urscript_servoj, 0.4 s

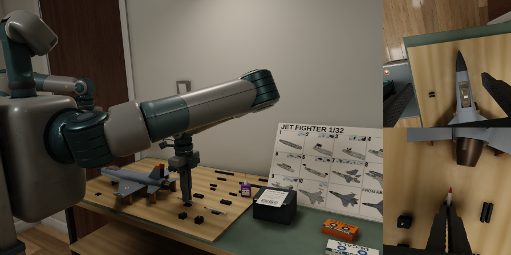R joints 105 39 -120 126 -93 66 -5, 479 -184 839, 0 0 -100, 100 0 0, 5. L joints 124 59 -116 130 -75 82 -24, 454 299 990, 0 1 -100, 100 0 0, 128. Torso joints 647. Base. Camera -350 -816 1315, 80 57 -20, 57 -82 -6
servoj([1.8274, 0.6844, -2.0988, 2.1983, -1.6215, 1.1603, -0.0951]) # right
rq_move(245) # right
servoj([2.1599, 1.0232, -2.0254, 2.2607, -1.3092, 1.4368, -0.4184]) # left
rq_move(0) # left
set_torso([0.647])
set_base([0.000, 0.000, 0.0000])

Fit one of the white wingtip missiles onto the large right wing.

servoj([1.8960, 0.5867, -2.0193, 2.0841, -1.4542, 1.2121, -0.1519]) # right
rq_move(244) # right
servoj([2.1600, 1.0228, -2.0252, 2.2597, -1.3088, 1.4370, -0.4190]) # left
set_base([0.000, 0.000, -0.0003])
